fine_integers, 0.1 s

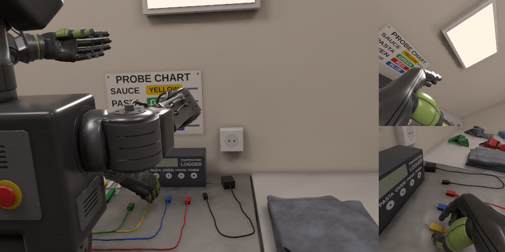R 515 -119 830, 52 -1 -85, -1 -100 0, 15, tips 15 25 124, 16 68 125, 6 43 74, -10 40 66, -21 39 60. L 365 -63 1338, 5 -99 9, -100 -4 9, 96, tips 15 12 123, 21 -106 124, 4 -106 125, -13 -107 122, -28 -104 102. Base. Camera -532 -387 1325, 96 11 -25, 10 -99 -5
51492,-11877,83016,30217,-138,8461,1527,1540,2534,12422,1554,6795,12522,618,4328,7426,-986,4021,6607,-2132,3905,5951,36535,-6274,133752,12109,-10533,12159,9600,1505,1196,12309,2112,-10564,12424,396,-10617,12530,-1257,-10691,12154,-2815,-10436,10223,0,0,0

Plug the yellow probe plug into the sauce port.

51585,-11859,82006,30223,-132,8471,979,1540,2934,12422,1550,6477,12521,612,4337,7472,-994,3962,6597,-2143,3903,5896,36507,-6262,133765,12094,-10546,12173,9600,1504,1195,12310,2112,-10562,12425,396,-10616,12531,-1257,-10692,12153,-2815,-10435,10223,-18,-23,-1
